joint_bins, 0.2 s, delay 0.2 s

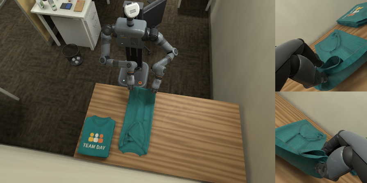R joints 43 12 -56 105 -4 -88 67, 557 104 163, 28 8 -96, 95 9 29, 1, tips 18 38 122, 24 56 124, 6 57 124, -13 53 121. L joints -1 49 -3 129 34 -61 28, 557 293 162, 29 -10 -95, -95 11 -30, 0, tips 16 -35 124, 24 -51 125, 6 -52 125, -13 -48 122. Torso joints 581. Base. Camera 1208 262 1557, -41 -7 -91, -16 99 0

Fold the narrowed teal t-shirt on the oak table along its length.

144 128 137 113 153 128 123 0 129 133 125 128 125 127 128 126 128 128 128 128 156 131 119 109 143 112 127 0 128 128 128 128 128 128 128 128 128 128 128 128 127 128 128 128
